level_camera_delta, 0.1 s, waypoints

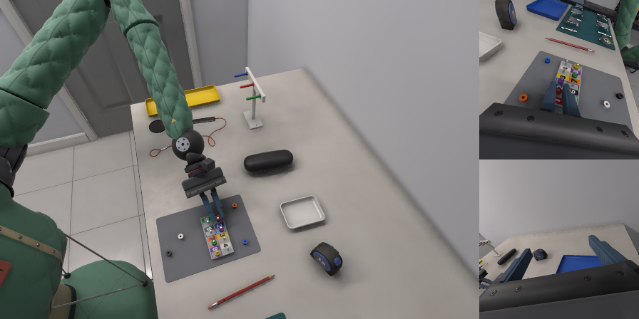R 137 475 -99, 73 15 67, 66 11 -74, 110. L -67 679 324, 38 53 -76, -89 0 -45, 13. Camera 710, -1 80 60, 100 1 0

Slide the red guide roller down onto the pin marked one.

R500500501500500500500 L500506500500500499487
